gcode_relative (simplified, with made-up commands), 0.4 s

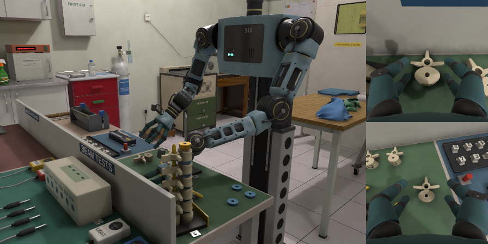R 434 -207 90, 71 -14 -69, -19 -98 0, 76, tips 19 -46 131, 19 46 131, -19 46 131, -19 -46 131. L 637 104 33, 81 -2 -59, -2 -100 0, 66, tips 19 41 131, 19 -41 131, -19 -41 131, -19 41 131. Base. Camera 1064 781 484, -61 -74 -26, -77 64 0

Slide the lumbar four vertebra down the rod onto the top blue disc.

T1 G91 G1 X0.0 Y0.0 Z0.0 A0.0 B0.0 C0.0 S75.7
T2 G91 G1 X0.6 Y0.1 Z-0.2 A0.0 B0.0 C0.0 S66.5
